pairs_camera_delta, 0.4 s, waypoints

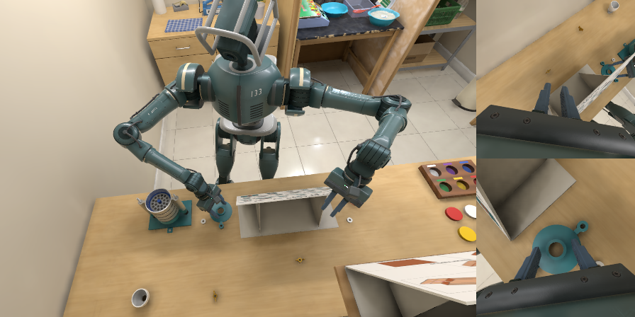R -81 227 1005, 43 65 63, -42 76 -50, 60. L 277 154 681, -30 78 55, -70 -57 43, 20. Base. Camera 983, -6 -56 -83

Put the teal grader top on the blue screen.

R: position x=+1 y=+4 z=+6 rotation rx=+0.0 ry=+0.0 rz=-0.1 | base forward=+0 left=+0 turn_left=+0.0
